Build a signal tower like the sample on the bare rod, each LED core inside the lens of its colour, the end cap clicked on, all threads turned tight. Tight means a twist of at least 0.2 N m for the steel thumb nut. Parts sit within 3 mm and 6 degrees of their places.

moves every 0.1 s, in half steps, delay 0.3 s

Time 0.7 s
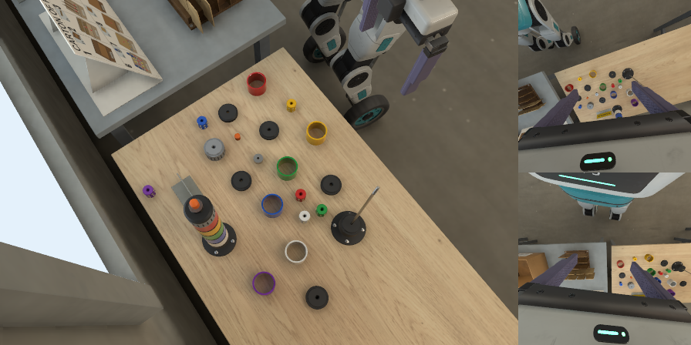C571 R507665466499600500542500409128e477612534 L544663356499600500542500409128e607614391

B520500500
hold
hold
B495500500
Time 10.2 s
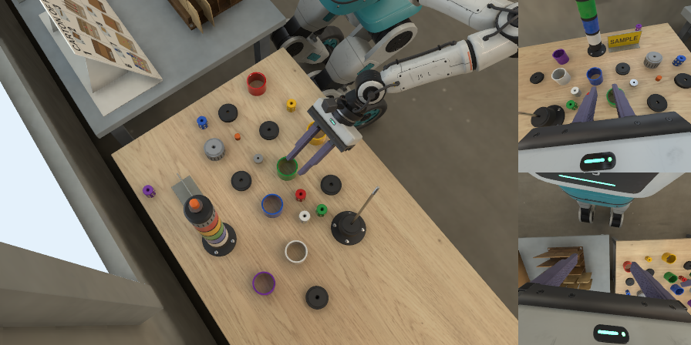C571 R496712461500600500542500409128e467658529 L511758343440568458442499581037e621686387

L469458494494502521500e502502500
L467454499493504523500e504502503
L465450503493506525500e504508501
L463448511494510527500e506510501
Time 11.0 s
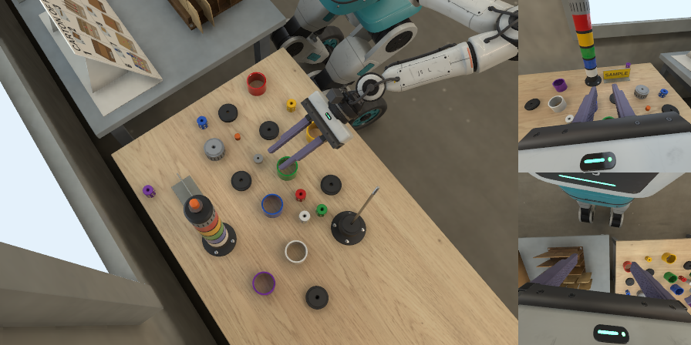C571 R496712461500600500542500409128e467658529 L498740343420542458449488585037e622689387

L471466551503524517500e504514499
L478478557504526511500e506516501
L484488560505528507500e506516501
L489502561506526501500e504516499
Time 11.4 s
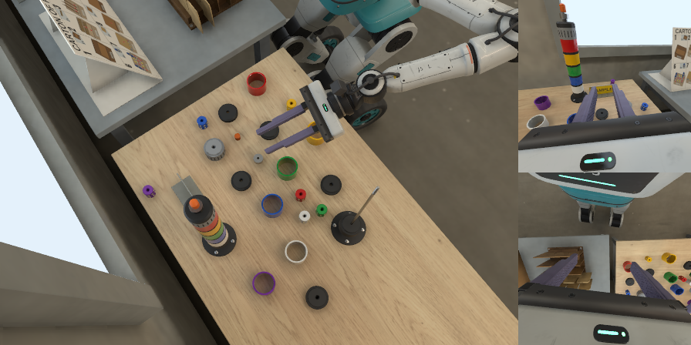C571 R496712461500600500542500409128e467658529 L491731352409528470464480591037e623692387

L496512558507524495500e506510501
L502528558506524489500e502514498
L509538545506520483500e504516499
L515546534504514478500e504512501
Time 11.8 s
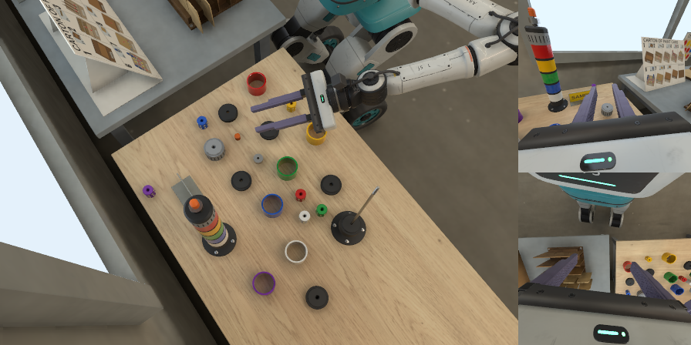C571 R496712461500600500542500409128e467658529 L488729363404525487481476595037e624694387

L522554521503508476500e500516500
L525556509501504474500e502516498
L528556494500498471500e502508498
L532558482498492471500e502508500
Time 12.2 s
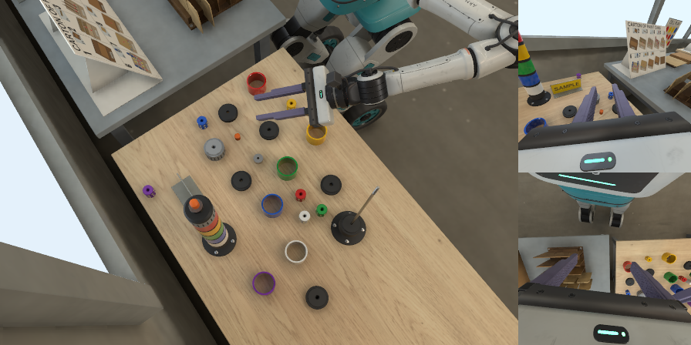C571 R496712461500600500542500409128e467659529 L490738374408539503492473596037e625698388

L533552470495488473500e500512498
L532544462495484476500e498512498
L534538454494480478500e500510500
L533532450492478480500e502508500
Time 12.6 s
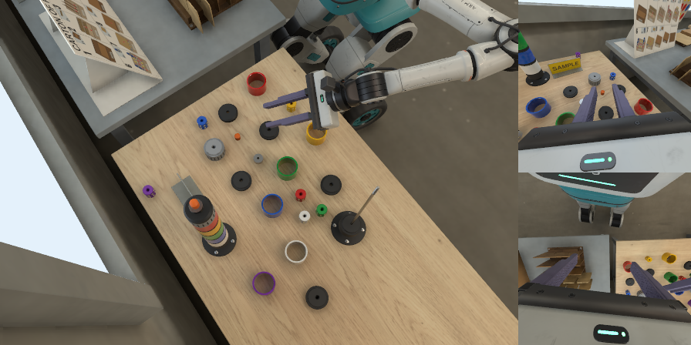C571 R496712461500600500542500409128e467658529 L497751372418557500484476596037e625700387

L531524447489478483500e496510497
L529516449491476486500e498508498
L527510448490476490500e496508497
L524508452491478492500
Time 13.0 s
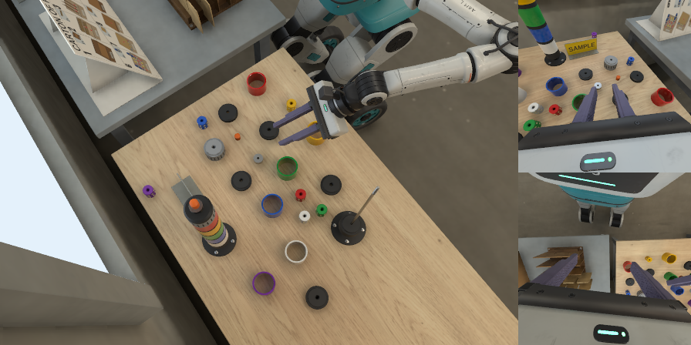C571 R496712461500600500542500409128e467658529 L504758362429568485467485593037e625702387

L519498457491482496500
L517500465491484496500
L514498470493486496500
L511498478495490497500
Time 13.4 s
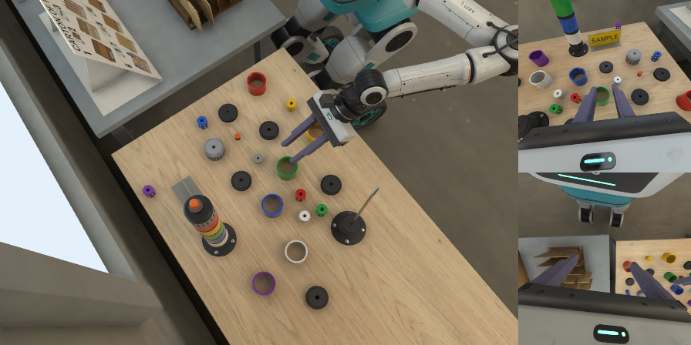C571 R496712461500600500542500409128e467658529 L509760352436571471452493588037e625703387

L507496485496492499500e500508500
L504498493
hold
hold
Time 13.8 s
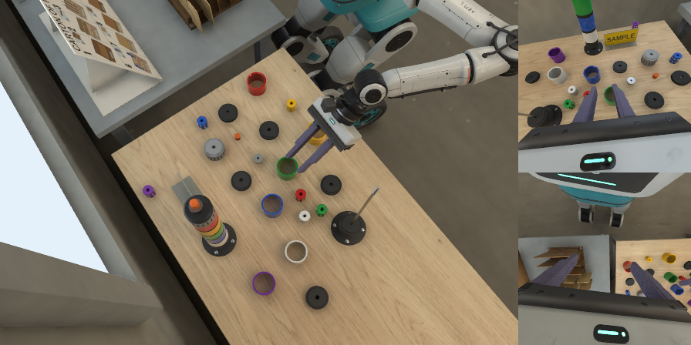C571 R496712461500600500542500409128e467658529 L512760345442571461444499583037e625703387

hold
L506508479500498500500
L512512453500494500500
L521514427502488500500
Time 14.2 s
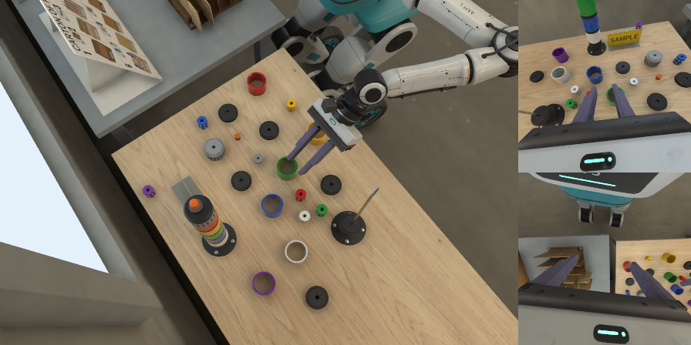C571 R496712461500600500542500409128e467659529 L513760344442571459442500581037e625704387

L529514408500484500500
L526520405500484500500
L517528418500486500500
L507532446500490500500
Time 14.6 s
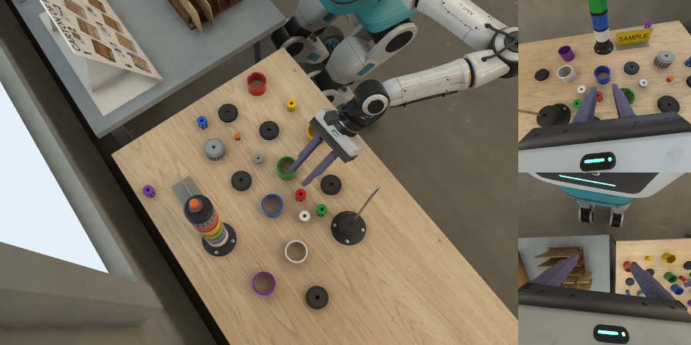C571 R496712461500600500542500409128e467659529 L515762335444571457438500579037e624704386

L501530474498494500500
L498516491
L498506498
L500500500
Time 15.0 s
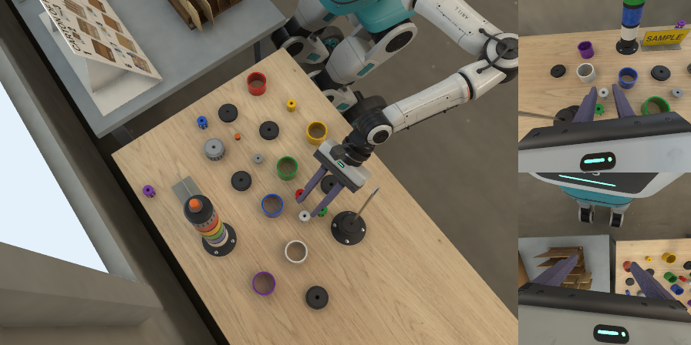C571 R496712461500600500542500409128e467659529 L519768317449571452431499572037e619704382

hold
hold
hold
L495510495
